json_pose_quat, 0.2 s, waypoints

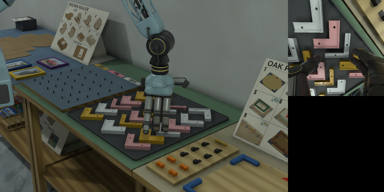R 661 -51 51, -1 -2 -100, -51 -86 3, 89, tips 0 -57 176, 30 55 178, 0 55 178, -30 122 159. Base. Camera 117 -1204 693, 36 85 -40, 92 -39 1
{"arm": {"position": [0.661, -0.051, 0.051], "rotation": [0.014, 0.965, -0.263, -0.004], "gripper": 0.089, "thumb": [0.000, -0.057, 0.176], "index": [0.030, 0.055, 0.178], "middle": [0.000, 0.055, 0.178], "ring": [-0.030, 0.122, 0.159]}, "base": [0.000, 0.000, 0.000]}

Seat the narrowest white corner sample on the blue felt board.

{"arm": {"position": [0.664, -0.052, 0.043], "ring": [-0.030, 0.125, 0.156]}, "base": [0.000, 0.000, 0.001]}
